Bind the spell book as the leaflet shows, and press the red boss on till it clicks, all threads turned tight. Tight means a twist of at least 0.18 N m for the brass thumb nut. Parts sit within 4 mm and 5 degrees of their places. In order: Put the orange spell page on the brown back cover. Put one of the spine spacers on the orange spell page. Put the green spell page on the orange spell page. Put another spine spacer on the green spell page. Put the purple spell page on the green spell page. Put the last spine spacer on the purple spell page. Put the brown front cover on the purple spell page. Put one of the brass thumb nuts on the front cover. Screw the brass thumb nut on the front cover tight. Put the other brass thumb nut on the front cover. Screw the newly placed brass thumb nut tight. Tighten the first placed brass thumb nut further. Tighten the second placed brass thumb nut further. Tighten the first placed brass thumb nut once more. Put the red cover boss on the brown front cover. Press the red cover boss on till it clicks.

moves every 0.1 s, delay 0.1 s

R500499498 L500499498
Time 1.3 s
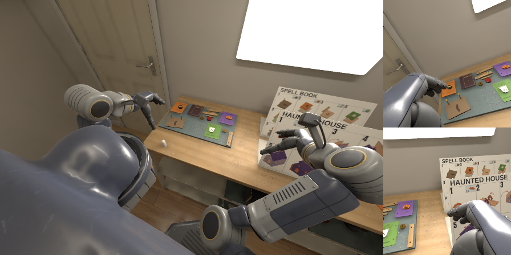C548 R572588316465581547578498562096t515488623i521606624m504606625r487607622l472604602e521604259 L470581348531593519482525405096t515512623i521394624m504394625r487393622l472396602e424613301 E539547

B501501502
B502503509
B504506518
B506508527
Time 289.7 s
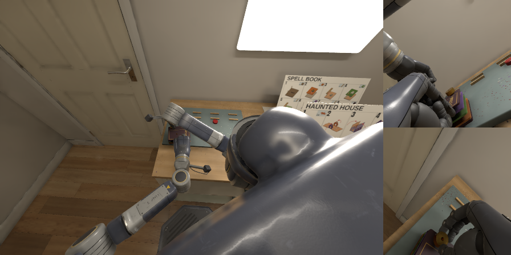C552 R478637364499600500509501600010t512533624i524561625m506557624r490542557l478542551e544619315 L496641343500573568500568427000t521456580i518453624m506457574r490460566l478461560e432620242 E459552

R499500499501530499500t503501500i500498500m501502501r500500503l501499503
Rt503501500i500499500r500499503l501499503
Rm500502501r500499503l500499503
Rt504502500r500499503l500499503
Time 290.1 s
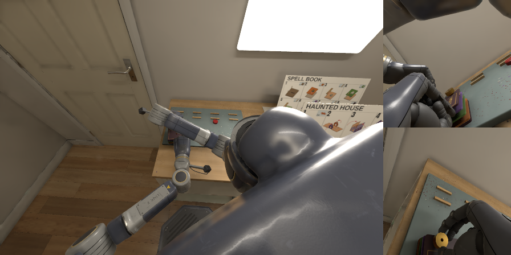C552 R478637364499600501534500594014t512531624i525562626m507559625r490542560l479540555e537618318 L496641343500573568500568427000t521456580i518453624m506457574r490460566l478461560e432620241 E459552

R500501499499500499500t502501500l500500501
Rt500501500i500499500m500499500r500500499l500500499
Rt499500500i500500499m500500499
Rt500499500i500502500m500502500l500500499
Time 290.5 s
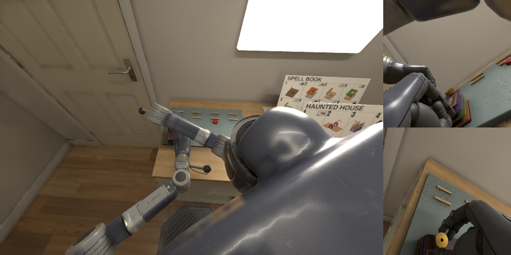C552 R478637364499600500534500594017t512529624i525563626m506559625r490541561l478540555e537618318 L496641343500573568500568427000t521456580i518453624m506457574r490460566l478461560e432620241 E459552

Rt500498500i500503500m500504500
Rt500496499i500504500m500505500
Rt502492500i499509500m500510500r500500502l501500502
Rt503495500l501499503
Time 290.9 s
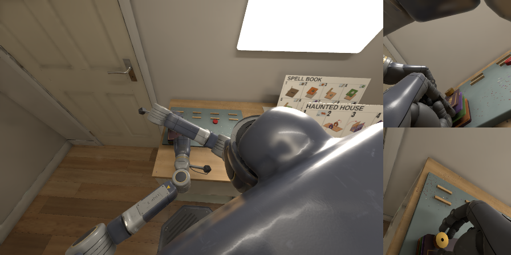C552 R478637364500600500534500594026t512525624i525567626m506565625r490541561l478540555e537618318 L496641342500573568500568427000t521456580i518453624m506457574r490460566l478461560e432620241 E459552

Ri499505500l501499504
Rr500500502
Rr500500502
R497498497r500500502l500500501
R494498496500497500500r500500502
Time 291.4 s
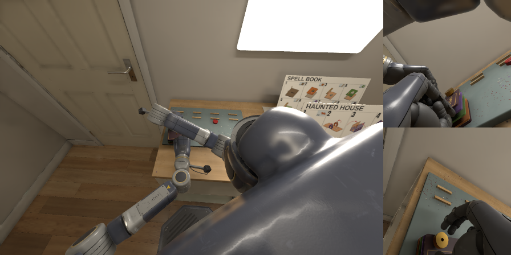C552 R478637364500600500534500594035t514522624i524572626m506571625r490541564l479539559e537618318 L496641342500573568500568427000t521456580i518453624m506457574r490460566l478461560e432620241 E459552

R495499497500479500500e515500497
R499499498500460500500r500499501e534503490
R502499498500451500500r500499501
R502499498500450501500e538500486
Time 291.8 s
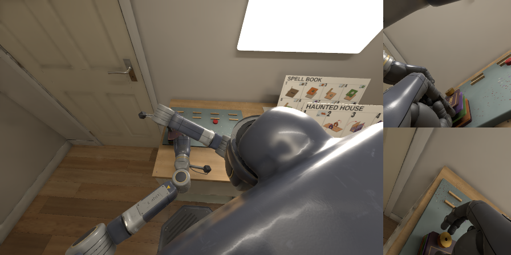C552 R476637364501600499495501600035t514522624i524572626m506571625r490541566l479539559e548619314 L496641342500573568500568427000t521456580i518453624m506457574r490460566l478461560e432621241 E459552

R500499499500450501500
R500499500501449501500
R500499500500449501500
R501499500500450501500e521476520
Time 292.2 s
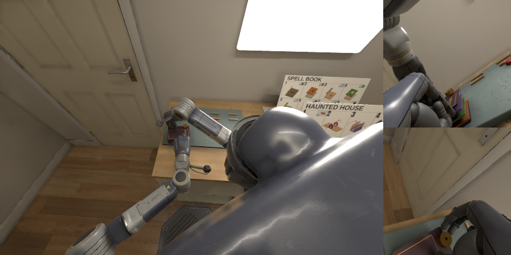C552 R476637364501600500427501568035t514522624i524572626m506571625r490540566l479539559e561614314 L496641343500573568500568427000t521456580i518453624m506457574r490460566l478461560e432621241 E459552

R501498500500450501500
R501498500500450500500
R500498500500450500500
R499499500499450501500
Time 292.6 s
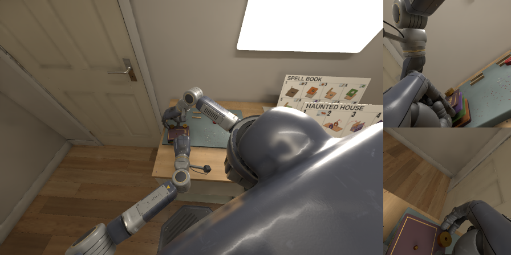C552 R477637364501600500400501500035t514522624i524572626m506571625r490540566l479539559e562603326 L496641342500573568500568427000t521456580i518453624m506457574r490460566l478461560e432620241 E459552

R499499500499450501500
R499498500500450501500
R499498499501450500500e462472528
R499499499500453500500
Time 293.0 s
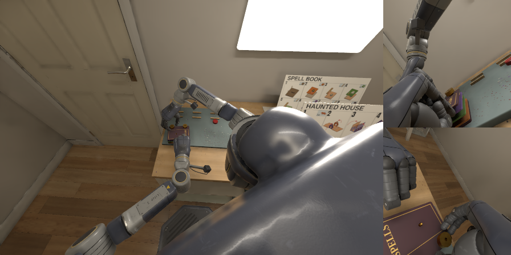C552 R477637364500600500427500431035t514522624i524572626m506571625r490540566l479539559e549592338 L496641342500573568500568427000t521456580i518453624m506457574r490460566l478461560e432620241 E459552

R499499499500471500500
R500499499500490500500
R501499499
hold
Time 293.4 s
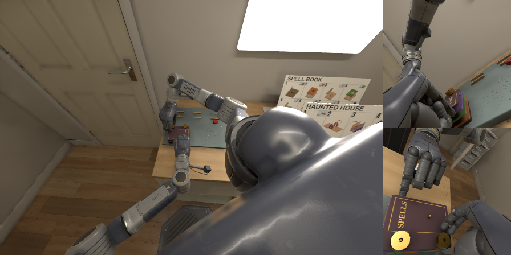C552 R477637364500600499456500410035t514522624i524572626m506571625r490540566l479539559e543589342 L496642342500573568500568427000t521456580i518453624m506457574r490460566l478461560e432621241 E459552

Rt501504500i500494499m500497500
R500501499t501505500m500491500
Ri500494499m500496500
Rt500504500i500496500m500496500
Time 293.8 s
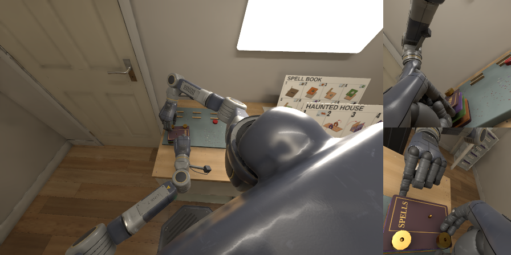C552 R477637364500600499456500410026t515526624i524567625m506566625r490540566l479539559e542589342 L496642342500573568500568427000t521456580i518453624m506457574r490460566l478461560e432621241 E459552

R501500499t500504500i500497500m500501500
Ri500497500
R500500499501503500500t499500500i500501500m500499500
R500499499501521500500t500504499i499499500m500497499r500500499e519508493
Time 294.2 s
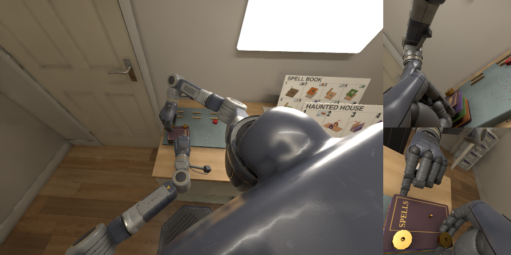C552 R477638364500600500455500410021t515529624i524564625m506566625r490540566l479539559e543589342 L496642342500573568500568427000t521456580i518453624m506457574r490460566l478461560e432621241 E459552

R501499499500540500500t501507498i499497499m500495499r500500497l501500497
R502499498500548500500
R501499498500550501500t501507498i500496499m500495499r500500497e536525471
R500499497500551501500t501508498i500496499m500495498r500500497l501500497
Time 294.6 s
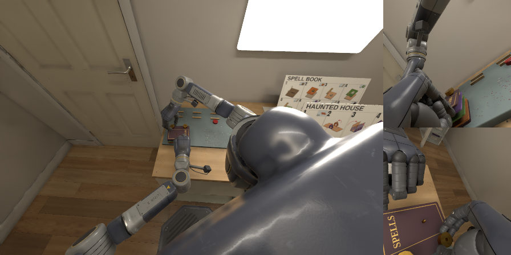C552 R477638364501600500413501450016t515533623i523563625m507564625r490540563l479539557e558598331 L496641342500573568500568427000t521456580i518453624m506457574r490460566l478461560e432620241 E459552

R499499497500550500500t501509498i499495499m499495498
R499499497500550500500t502510497i499494499m499494498r500500497
R499500497500550500500t502511496m500494498r500500497l500500498
R499500497500550500500m500495498
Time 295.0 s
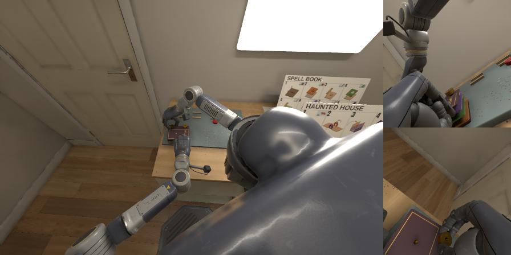C552 R477637364500600500403500524012t515535623i523562625m506562624r490540560l480539554e564609318 L496641342500573568500568427000t521456580i518453624m506457574r490460566l478461560e432621241 E459552

R499500497500550500500t502513496i499493498m500493498r500501497l500501498e488519483
R499500497500550499500
R499500498500550499500l500501499
R499500498500551499500t501509497r500501499l500501499
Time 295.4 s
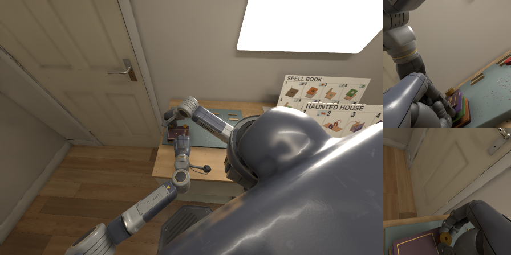C552 R476637364500600500445500584010t515536623i524561625m506561625r490541557l479540552e556617313 L496642342500573568500568427000t521456580i518453624m506457574r490460566l478461560e432621241 E459552

R499500498500551499500t501507498i499496499m500495498e461503513
R499500498499550499500t501505499i499497499m500496499r500501499l500501499
R500500499499547499500t501503500r499502499
R500500498500530499500t500502500i499498500m501498500r499501500l500501500
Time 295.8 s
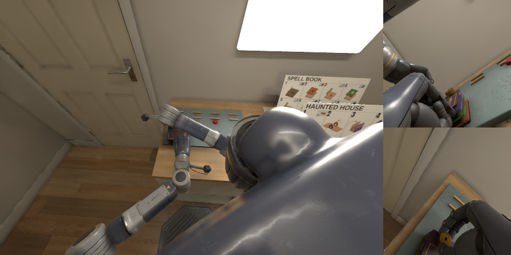C552 R476637364499600500517500599010t515536623i524561625m506561625r490542556l479541551e539617318 L496642343500573568500568427000t521456580i518453624m506457574r490460566l478461560e432620241 E459552

Rt501501500i499498500r500500501l500500502
Rr500499503
Rt501500500m500499499r500499504l500499503
Rr500499504l501499503
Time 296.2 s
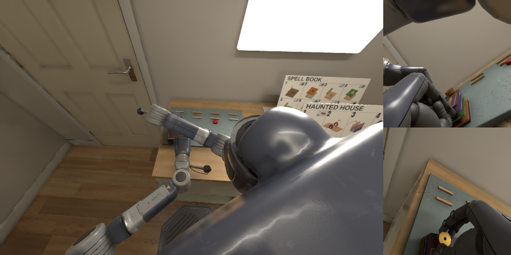C552 R476637364499600501534500594012t515534624i524562626m506561625r490542558l478541553e537617319 L496641342500573568500568427000t521456580i518453624m506457574r490460566l478461560e432620241 E459552

Rt499500500i499499500m500501500r500499503l501499503
R500502498i499498500m501499500r500499503l501499503
R500502497
Rt499500500i499499499m501499500r500500502
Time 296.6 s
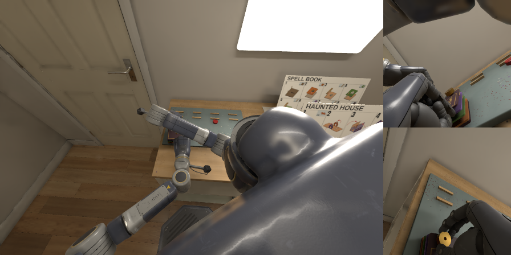C552 R476637364499600500534500594014t515533624i524562626m506562625r490540562l479540556e537617319 L496641343500573568500568427000t521456580i518453624m506457574r490460566l478461560e432621241 E459552

Rl500500501
hold
Rt500501500r500500501
Rt501500500i499499500m500500499l501500501
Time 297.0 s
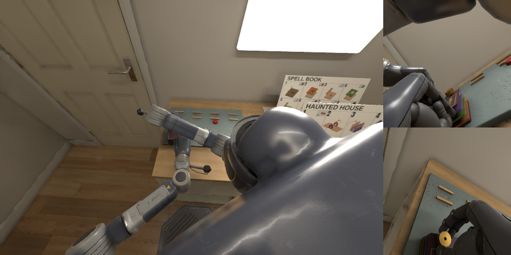C552 R476637364500600500534500594016t515531624i525563625m506562626r490540564l478539558e537617319 L496642343500573568500568427000t521456580i518453624m506457574r490460566l478461560e432621241 E459552

Rt500496500i499503500m500504500r500500501
Rt500492500i499507500m500508500r500500501l501500502
Rt500492500i499508500m501508500r500500501
Rt500493500r500500501
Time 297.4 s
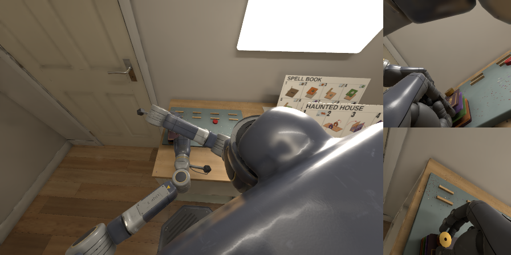C552 R476638364500600500534500594025t515527624i524568625m506567625r490540565l479539559e537617319 L496642343500573568500568427000t521456580i518453624m506457574r490460566l478461560e432620241 E459552

hold
Rm500501500
hold
R500499499
